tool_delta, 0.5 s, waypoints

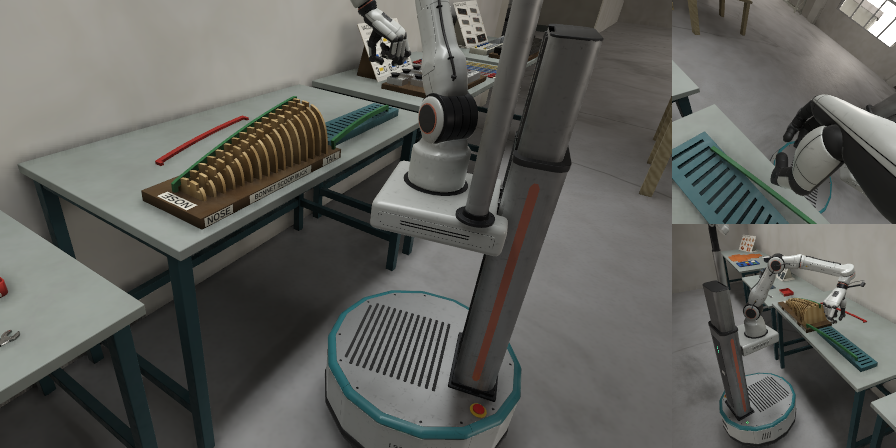R 200 345 1674, 2 99 13, 96 2 -28, 11, tips 24 43 155, 25 90 156, 9 62 105, -14 57 94, -31 55 85. Base. Camera 1381, 3 51 86, 100 -6 0

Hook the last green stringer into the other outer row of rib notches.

R409451471496486526499t500500500i500500500m500500500r500500499l501501499 B500500500
